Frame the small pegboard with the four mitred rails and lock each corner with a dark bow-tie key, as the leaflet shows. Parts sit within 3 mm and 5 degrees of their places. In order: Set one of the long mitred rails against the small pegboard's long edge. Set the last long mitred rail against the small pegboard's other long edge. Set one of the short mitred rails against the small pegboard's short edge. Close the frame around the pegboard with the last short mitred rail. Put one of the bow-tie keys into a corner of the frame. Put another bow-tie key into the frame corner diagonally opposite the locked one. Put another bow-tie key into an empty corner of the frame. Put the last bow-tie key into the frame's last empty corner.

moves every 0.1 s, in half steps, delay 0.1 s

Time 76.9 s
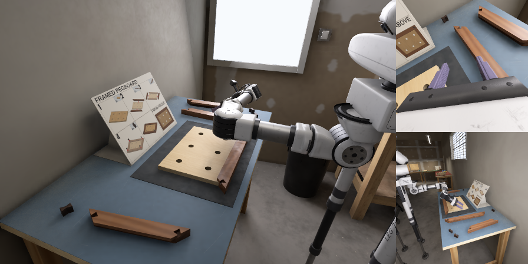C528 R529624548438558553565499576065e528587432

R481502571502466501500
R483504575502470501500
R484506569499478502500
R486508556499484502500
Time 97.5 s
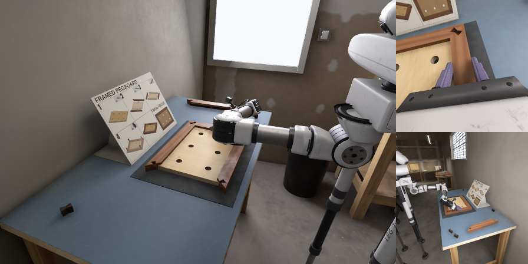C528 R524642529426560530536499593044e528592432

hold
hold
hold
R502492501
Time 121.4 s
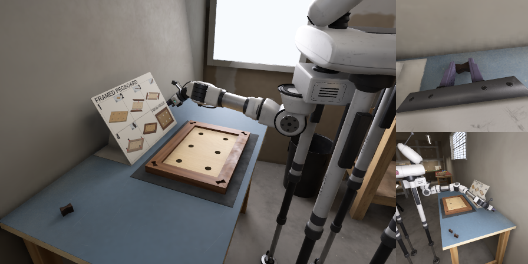C528 R453642592421558519523500597031e509583494

R517428477500508500500
R535432460500518500500
R546450443500526500500e471434404
R554474436500532500500e474446394
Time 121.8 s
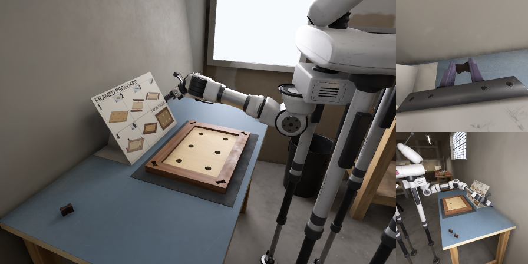C528 R457628587422558524530500596031e506574485

R554494436500534500500
R552502439498536499500
R552504444499536497500
R551506446501536498500
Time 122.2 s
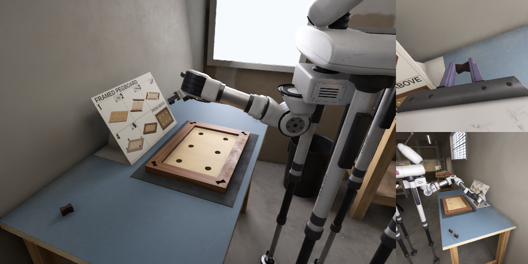C528 R469625573430558543552499585031e501565463

R551506446500536500500e501484408
R551506446498538499500e505490408
R555506443498538499500e505514396
R556506437501536498500
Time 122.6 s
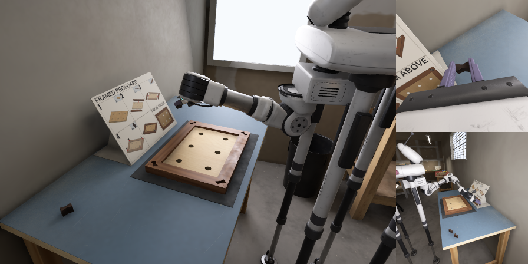C528 R480625561445558560573499568031e501562442

R557506435501534498500
R558510433500530500500e522520398
R554516440500524500500e520530414
R541524452501516498500
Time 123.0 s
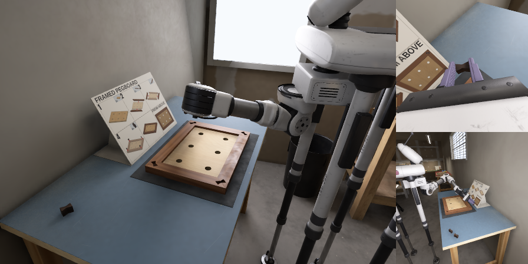C528 R493626547461558572588499548031e505565420

R526528468498510499500
R513526484
R505520494
R501510498
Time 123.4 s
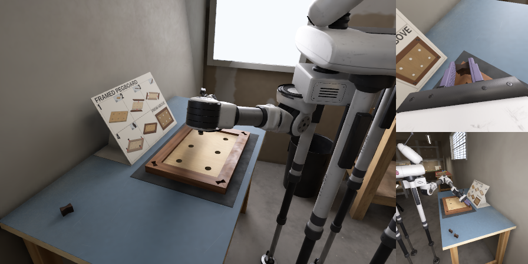C528 R499630540467558575591499541031e507570411

hold
hold
hold
R500502500
R499506502502500501500
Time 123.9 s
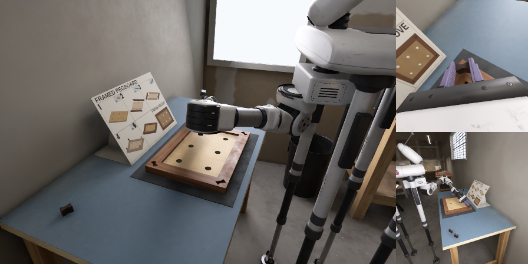C528 R499632540468558575591499541031e507571411

R499510502
R498510499
R500508500
R500506500
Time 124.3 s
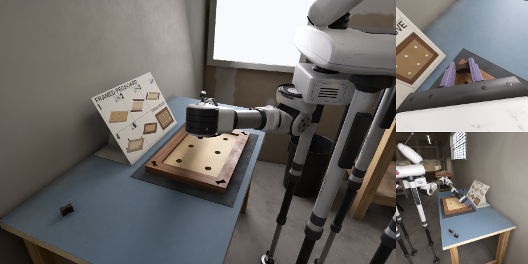C528 R499634540467557575591499541031e506574411

R500506500
R500506500
R500506500
R500508500
